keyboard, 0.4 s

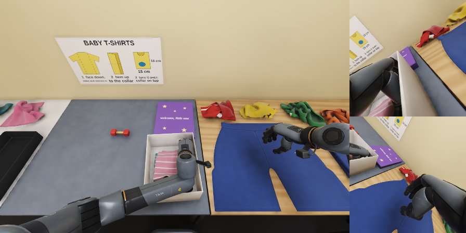R 373 505 298, 1 100 0, -26 0 97, 30, tips 17 24 123, 26 70 125, 6 70 124, -15 70 121. L 68 703 379, 7 97 22, 5 22 -97, 45, tips 16 -16 123, 26 -77 125, 6 -78 125, -13 -40 66. Base. Head 0 49. Camera 749, 0 75 66, 100 0 0

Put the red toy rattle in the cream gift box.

R> x1 L> a2 r45 s3 x1
